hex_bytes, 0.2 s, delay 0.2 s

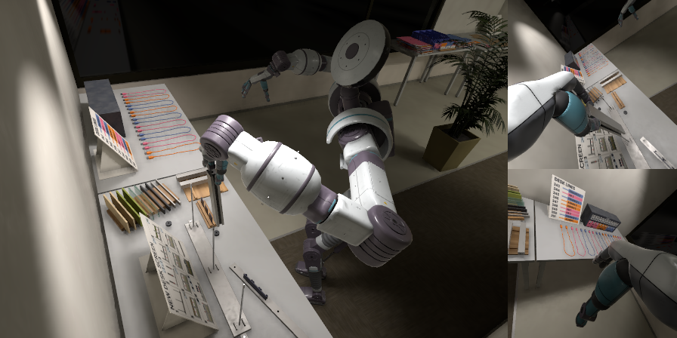R 77 798 1657, 0 100 0, -98 0 21, 119, tips 21 -14 152, 30 130 154, 6 130 155. L -70 626 732, 2 100 2, 45 1 -90, 14, tips 22 -37 153, 22 -88 154, 9 -56 79. Base. Camera 1150, 5 63 78, 100 -8 0

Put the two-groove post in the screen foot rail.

8008008008008008000008008008008008008008008008008038048158057CE81DFF9800800800800800800800800800800800800
